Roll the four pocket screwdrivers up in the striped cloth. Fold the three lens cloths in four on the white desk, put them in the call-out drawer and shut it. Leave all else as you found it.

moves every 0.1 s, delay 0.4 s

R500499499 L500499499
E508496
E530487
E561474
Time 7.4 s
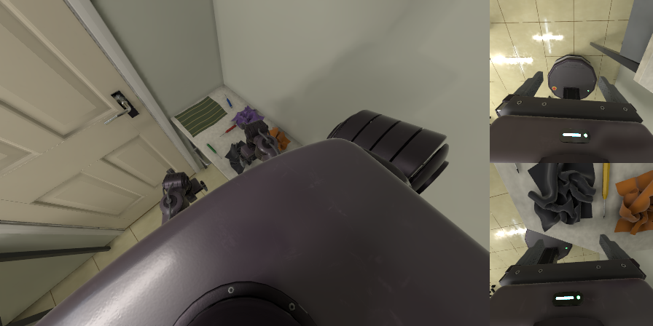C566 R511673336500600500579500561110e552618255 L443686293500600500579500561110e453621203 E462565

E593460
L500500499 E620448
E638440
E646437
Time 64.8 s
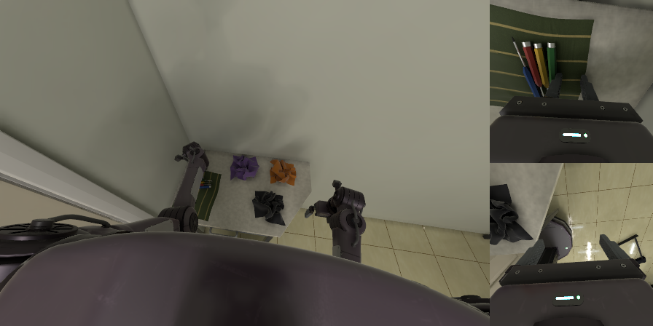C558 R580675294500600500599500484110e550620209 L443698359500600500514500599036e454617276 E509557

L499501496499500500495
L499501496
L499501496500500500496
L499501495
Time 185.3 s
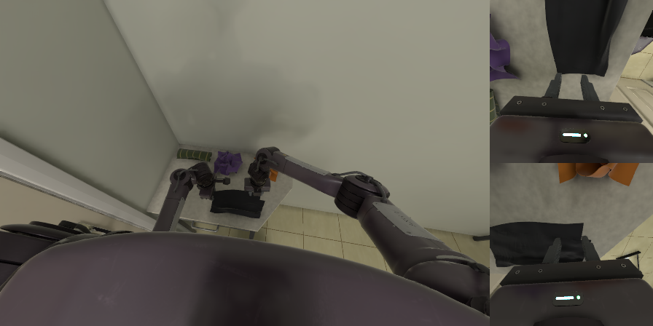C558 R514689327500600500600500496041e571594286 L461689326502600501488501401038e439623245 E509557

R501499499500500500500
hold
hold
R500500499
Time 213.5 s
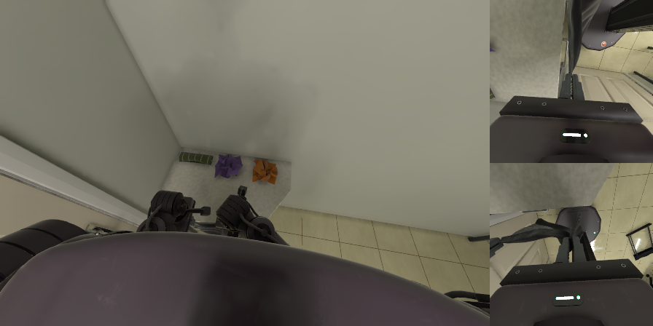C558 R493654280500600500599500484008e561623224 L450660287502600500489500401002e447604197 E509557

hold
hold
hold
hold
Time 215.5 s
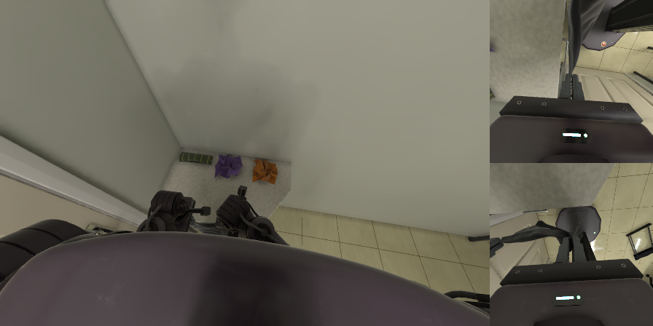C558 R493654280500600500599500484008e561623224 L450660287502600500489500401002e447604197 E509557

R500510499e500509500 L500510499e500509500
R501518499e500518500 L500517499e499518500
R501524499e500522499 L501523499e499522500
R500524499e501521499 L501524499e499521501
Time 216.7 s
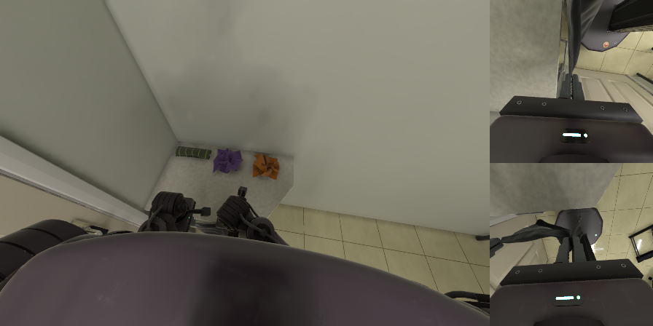C558 R493656280500600500599500484008e561623224 L450662287502600500489500401002e447604197 E509557

hold
hold
hold
hold
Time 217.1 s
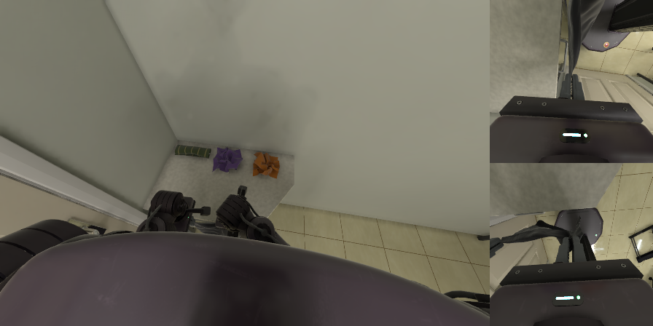C558 R493654280500600500599500484008e561623224 L450660287502600500489500401002e447604197 E509557

hold
R503504513 L502502510
R505508527 L504504522
R505509532 L504505528
R505509533 L504505527
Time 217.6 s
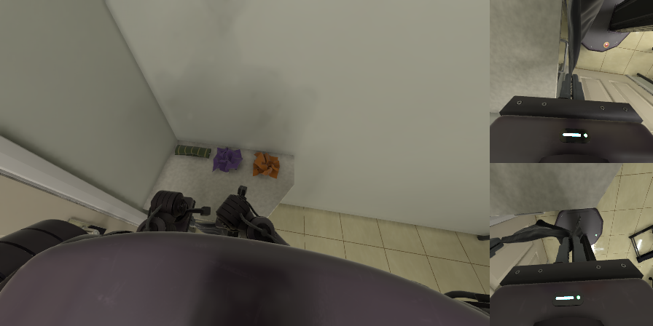C558 R493654280500600500599500484008e561623224 L450660287502600500489500401002e447604197 E509557

R505509532 L505505526
R506509530 L505506525
R506512529502500500500 L505509526
R505515529504500500500 L505513527
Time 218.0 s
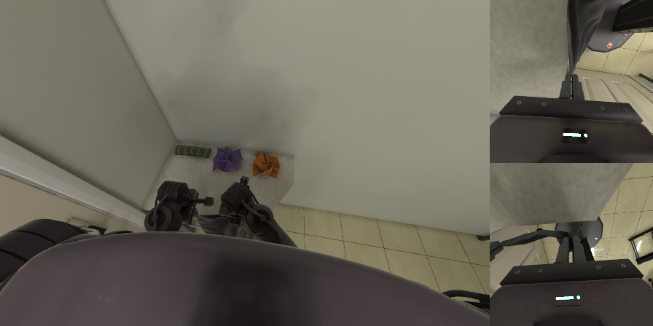C558 R495658291500600500599500484008e557623227 L452662296502600500489500401002e447611205 E509557

R506517530504500499500 L505514528
R506517530504500499500 L505514528
R505517529504500500500 L505514528
R505517528505500500500 L505515527
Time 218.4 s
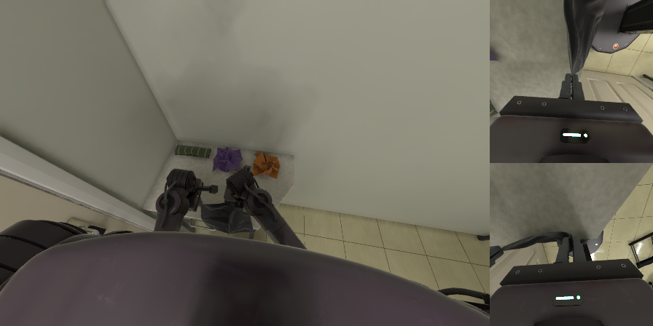C558 R497663305500600501599500484008e552623233 L454666308502600500489500401002e447617217 E509557

R505516529505500500500 L505514527
R505516529504500499500 L505514527
R505517529504500499500 L505514527
R506517529504500500500 L505514528
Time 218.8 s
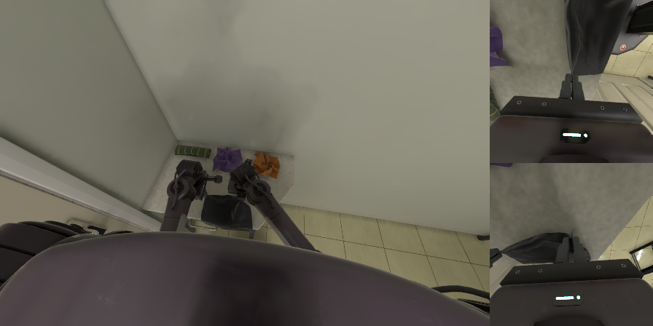C558 R500671318501600507599500484008e552622240 L456673321502600500489500401002e447621229 E509557

R506516529504500500500 L505514528
R505515526504500500500 L505513525
R503509515503500500500 L503507514
R501502504 L501501504
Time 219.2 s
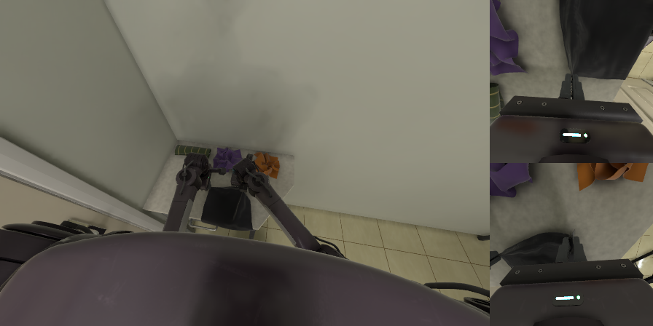C558 R502679332503599513599500484008e551620249 L458680333502600500489500401002e447623242 E509557

L501499498
hold
hold
hold
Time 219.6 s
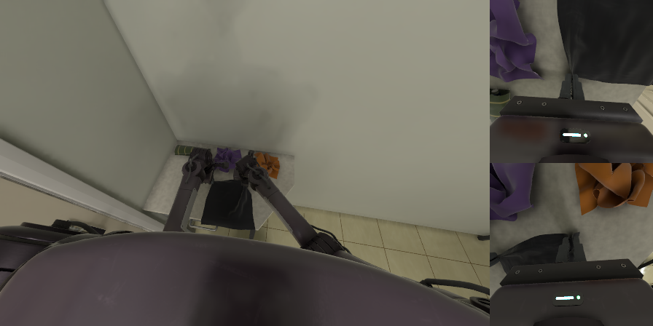C558 R503684340503599517599500484008e550618255 L459685342502600500489500401002e447623251 E509557

hold
L501499500
R501499499 L501499500
hold
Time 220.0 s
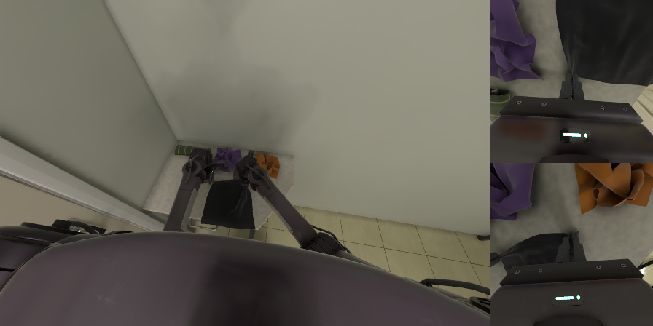C558 R503684341503598517599500484008e550618255 L459685342502600500489500401002e447623252 E509557

hold
R506501500 L500500501
R511502501 L500502503
R512502501 L500502504
R512502501 L500502504
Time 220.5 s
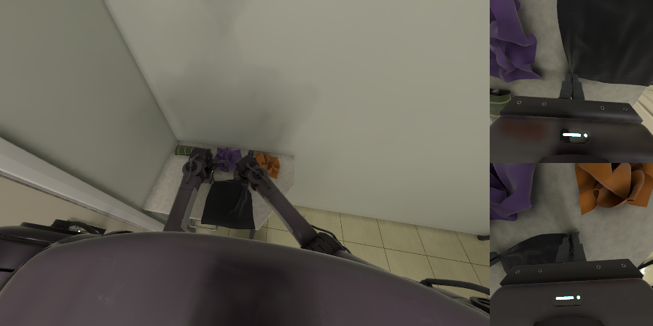C558 R503684341503598517599500484008e550618255 L460685342502600500489500401002e447623252 E509557

R513503501 L500502504
R512503500 L500502504
R509501499 L499501502
hold
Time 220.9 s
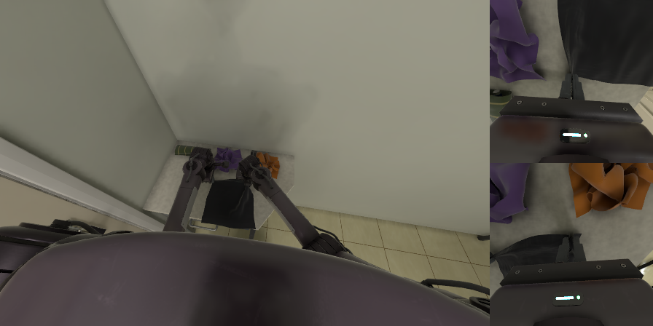C558 R507685342502598517599500484008e551618255 L459686344502600500489500401002e447623254 E509557

hold
hold
R503504499 L498501499
R502507499 L500504498
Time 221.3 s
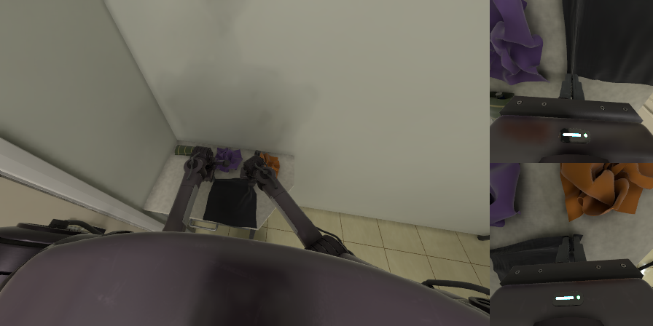C558 R510686342501598518599501484009e553618254 L460687346503600500489500401002e448622256 E509557

R501506499 L500505498
R502504499500500499510 L499504499500500501510
R502502499500500499507 L499502499500500501508
hold
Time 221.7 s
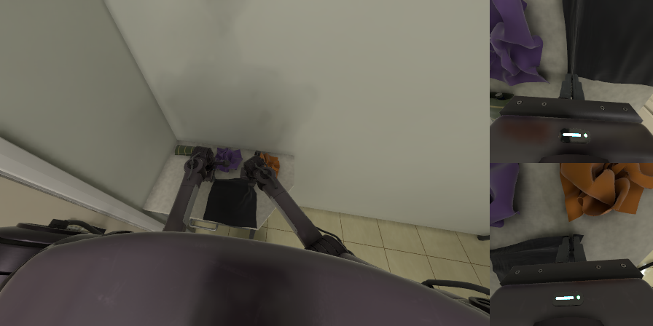C558 R510687342502598517599501484008e553618254 L460687346503600500489500401002e448622256 E509557

hold
hold
R501501499500500500497
R501501499500500500492
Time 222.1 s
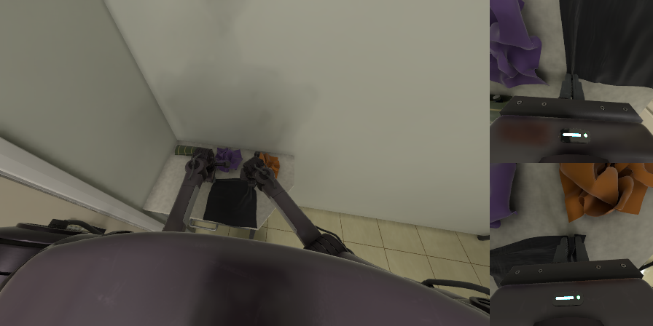C558 R510689343502598517599500484018e552618255 L460689346502600500489500401002e448622256 E509557

L500500499
R500500498500500500505
hold
R501501499
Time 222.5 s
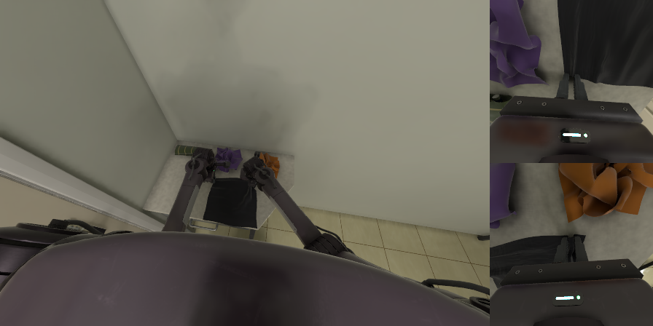C558 R511689343503598517599500484010e552618255 L460689346502600500489500401009e447622257 E509557

hold
hold
hold
hold
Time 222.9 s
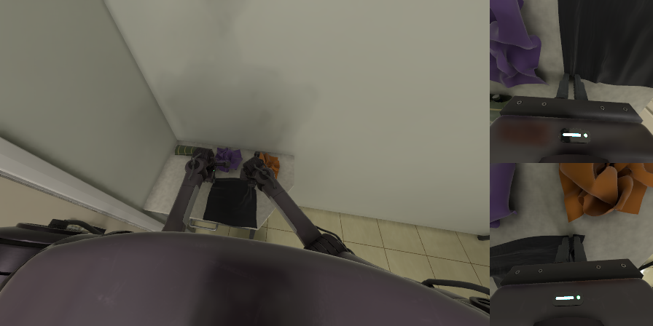C558 R510689342503598517599500484010e552618255 L460689346502600500489500401009e447622256 E509557

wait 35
R501500499500501500508 L500500499500500500507
R503500498 L500500501
R504501498500500500515 L501500503500500500514
R505501498 L501500503
R505500498500500500511 L501500504500500500521
R505501498 L501500503
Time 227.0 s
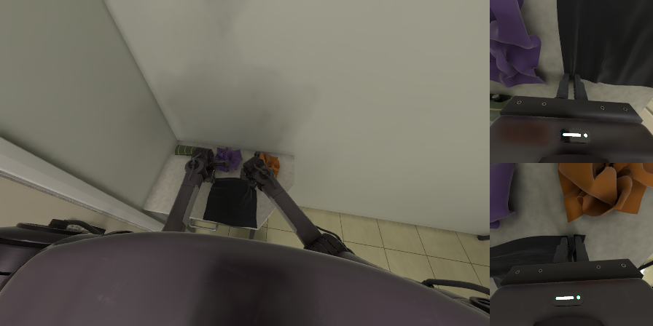C558 R511689342503598517599500484015e552618255 L460689346502600500489500401009e447622257 E509557

R504501499500500500507 L502500503500500500508
R505500498 L502500503
R505501498 L501500503
R505501498 L501500503
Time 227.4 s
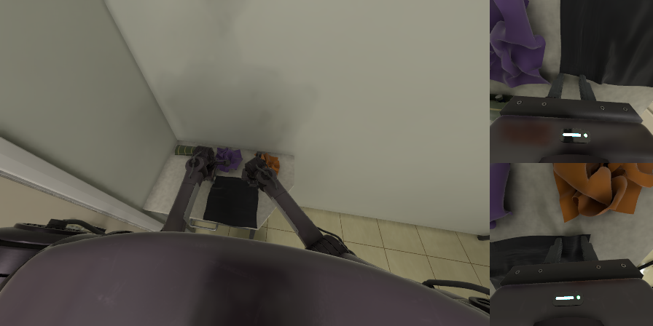C558 R512689342503598517599500484036e553618254 L460689348502600499489500401030e448622258 E509557

R505500498 L501500503
L501500502
R501499499 L501498500
R501491499 L500490499
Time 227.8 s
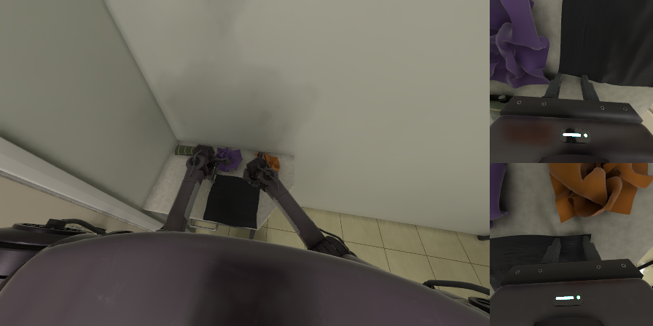C558 R514689342503598517599500484043e554619253 L461689349502600499489500401038e448622260 E509557

R500481500 L500481499
R500476499 L501477499
R500478498 L501478498
R500487499 L500486499
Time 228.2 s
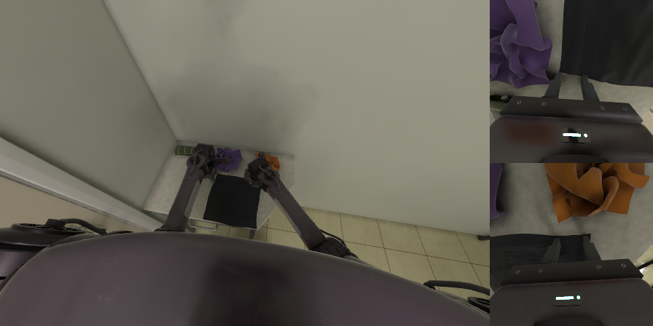C558 R515688341503599517599500484044e555619253 L461688350502600499489499401038e448621261 E509557

hold
R500499500
hold
hold
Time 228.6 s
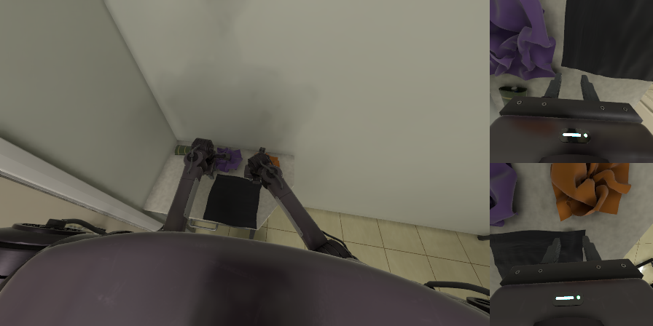C558 R515679341503598517599500484044e555619251 L461679350502600500489500401038e449622260 E509557

hold
R501499498 L501499498
R500499498 L501498497
R500499498
L500499499
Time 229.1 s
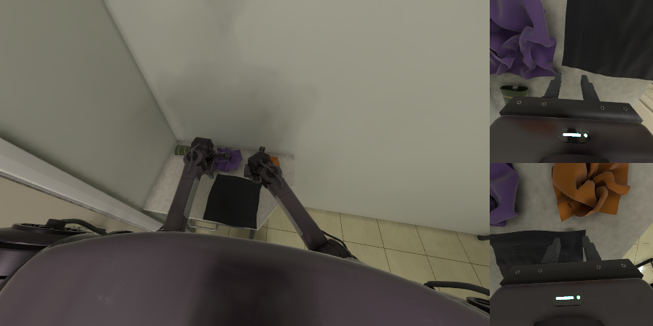C558 R515679341503598517599500484044e555619251 L461679350502600499489500401038e449622260 E509557

hold
hold
R500500495500493500500 L500500495
R500500491499486499500 L500500491501501500503
R501500489499483499500 L501500490
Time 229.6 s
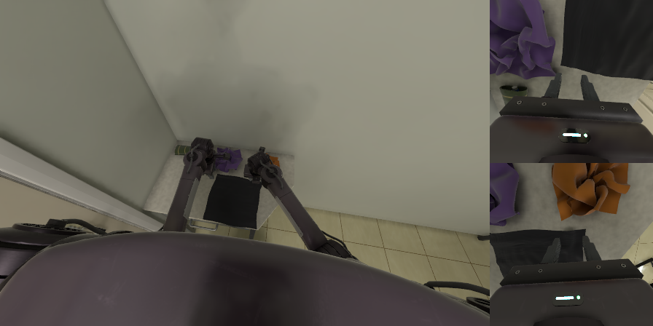C558 R515679341503598517599500484044e555619251 L461679350502600499489500401038e449622260 E509557

R501500489499483499500 L501500490500501500500
R500501489498483499500 L500500490
R500501490498484499503 L500501490500501500504
R500501490499484499500 L500501490500501500500
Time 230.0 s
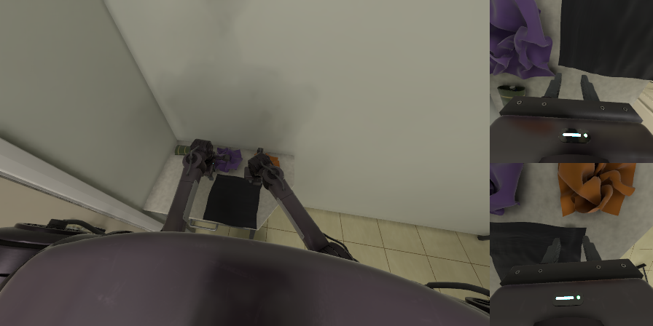C558 R515679339501599517600499498044e555620250 L461679347502600500488500401038e448622258 E509557

R500501489499483499500 L500500490500501500500
R500501489499483499500 L500500490500501500500
R500500489499484499500 L500500490500501500500
R500500489498484499500 L500501490500501500503
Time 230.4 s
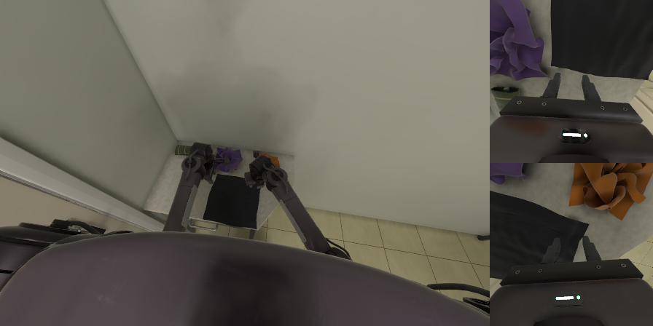C558 R514679335499599514597498523044e556621247 L460680344502600500487500401042e448623254 E509557

R499501489498484499500 L500500490500501500500
R499501489499484499500 L500500490
R501500489499484499500 L500501490500501500500
R501500489498483499500 L500500491
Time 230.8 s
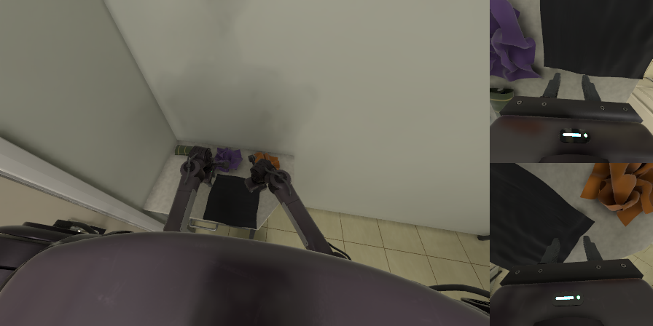C558 R514680330497599512588497547047e556621244 L460680340502600500485500401045e448623250 E509557

R500501489498483499503 L500500490500501499500
R500501490499484499500 L500500490500501499503
R500500490499484499500 L500501490500501500500
R500500489499484499500 L500501490
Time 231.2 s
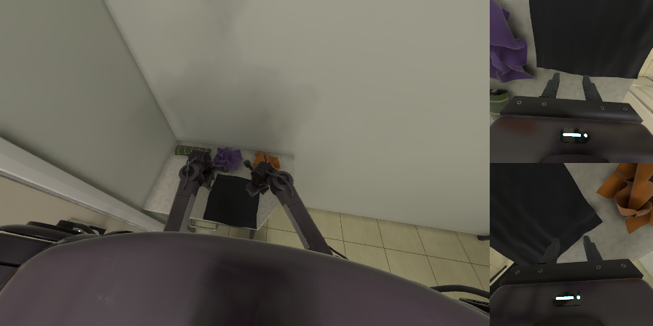C558 R514680326496600509574497568047e556622242 L460680336502600500484500401045e448623246 E509557

R500501489498484499500 L500500491500501500504
R501501489498483499500 L500500490
R500501489499483499500 L499500490500501500500
R500500489499484499500 L500500490500501500500
